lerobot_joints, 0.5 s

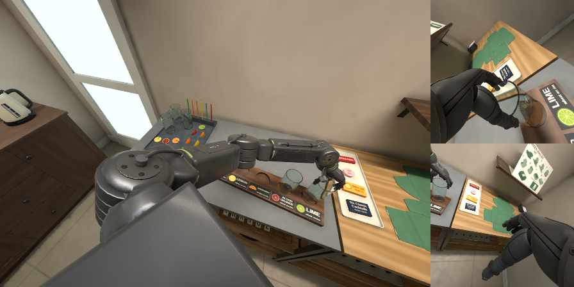R joints 35 121 -28 129 100 -48 28, 388 -391 1310, 0 0 -100, 100 0 0, 81, tips 13 -10 103, 18 89 104, 3 90 105, -11 90 102, -24 88 86. L joints 61 7 -68 51 68 -49 -18, 634 -31 1020, 1 0 -100, -59 80 0, 66, tips 12 -1 105, 20 -79 106, 5 -79 105, -8 -36 47, -19 -36 43. Torso joints 918. Base. Head 50 48. Camera 105 58 1586, 43 51 -74, 76 -64 0
{"right_j1.pos": 34.9, "right_j2.pos": 121.4, "right_j3.pos": -28.2, "right_j4.pos": 129.1, "right_j5.pos": 100.0, "right_j6.pos": -48.2, "right_j7.pos": 27.7, "right_grip.pos": 100, "right_thumb_x.pos": 12.5, "right_thumb_y.pos": -10.3, "right_thumb_z.pos": 103.3, "right_index_x.pos": 17.8, "right_index_y.pos": 89.0, "right_index_z.pos": 104.3, "right_middle_x.pos": 3.3, "right_middle_y.pos": 89.6, "right_middle_z.pos": 105.3, "right_ring_x.pos": -10.5, "right_ring_y.pos": 89.9, "right_ring_z.pos": 102.2, "right_little_x.pos": -23.7, "right_little_y.pos": 87.8, "right_little_z.pos": 85.8, "left_j1.pos": 61.4, "left_j2.pos": 7.4, "left_j3.pos": -68.4, "left_j4.pos": 51.3, "left_j5.pos": 67.7, "left_j6.pos": -48.8, "left_j7.pos": -18.0, "left_grip.pos": 82, "left_thumb_x.pos": 12.1, "left_thumb_y.pos": -0.6, "left_thumb_z.pos": 104.7, "left_index_x.pos": 19.9, "left_index_y.pos": -79.1, "left_index_z.pos": 105.6, "left_middle_x.pos": 4.9, "left_middle_y.pos": -78.8, "left_middle_z.pos": 105.2, "left_ring_x.pos": -8.1, "left_ring_y.pos": -35.9, "left_ring_z.pos": 47.1, "left_little_x.pos": -18.5, "left_little_y.pos": -35.5, "left_little_z.pos": 42.6, "t1.pos": 918.0, "forward.pos": 0.0, "left.pos": 0.0, "turn_left.pos": 0.0, "pan.pos": 49.9, "tilt.pos": 48.1}

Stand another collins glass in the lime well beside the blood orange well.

{"right_j1.pos": 35.0, "right_j2.pos": 121.5, "right_j3.pos": -28.3, "right_j4.pos": 129.1, "right_j5.pos": 100.1, "right_j6.pos": -48.1, "right_j7.pos": 27.7, "right_grip.pos": 100, "right_thumb_x.pos": 12.5, "right_thumb_y.pos": -10.3, "right_thumb_z.pos": 103.3, "right_index_x.pos": 17.8, "right_index_y.pos": 89.0, "right_index_z.pos": 104.3, "right_middle_x.pos": 3.3, "right_middle_y.pos": 89.6, "right_middle_z.pos": 105.3, "right_ring_x.pos": -10.6, "right_ring_y.pos": 89.9, "right_ring_z.pos": 102.2, "right_little_x.pos": -23.7, "right_little_y.pos": 87.8, "right_little_z.pos": 85.8, "left_j1.pos": 60.1, "left_j2.pos": 6.7, "left_j3.pos": -68.0, "left_j4.pos": 49.3, "left_j5.pos": 68.3, "left_j6.pos": -47.4, "left_j7.pos": -20.1, "left_grip.pos": 63, "left_thumb_x.pos": 13.5, "left_thumb_y.pos": -18.6, "left_thumb_z.pos": 104.7, "left_index_x.pos": 17.9, "left_index_y.pos": -69.1, "left_index_z.pos": 105.6, "left_middle_x.pos": 5.1, "left_middle_y.pos": -70.1, "left_middle_z.pos": 105.1, "left_ring_x.pos": -8.2, "left_ring_y.pos": -35.6, "left_ring_z.pos": 47.0, "left_little_x.pos": -18.2, "left_little_y.pos": -35.1, "left_little_z.pos": 43.0, "t1.pos": 918.1, "forward.pos": -0.1, "left.pos": 0.1, "turn_left.pos": 0.0, "pan.pos": 49.8, "tilt.pos": 48.1}
